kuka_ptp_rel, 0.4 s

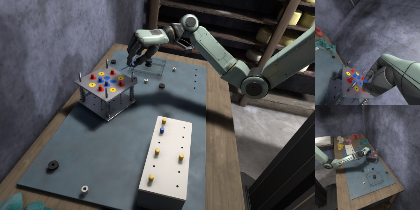R joints 20 19 99 53 -70 -54, 718 -34 1073, 49 25 -84, 67 51 54, 0, tips 17 42 149, 22 68 150, 8 54 77, -13 52 68. Torso joints 732. Base. Camera 547 664 1493, 5 -75 -66, -98 -17 12

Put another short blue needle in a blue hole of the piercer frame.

PTP_REL {A1 -3.81, A2 4.26, A3 -1.40, A4 -10.83, A5 1.65, A6 22.89}
SET_index({index_x -0.3, index_y -1.1, index_z -0.1})
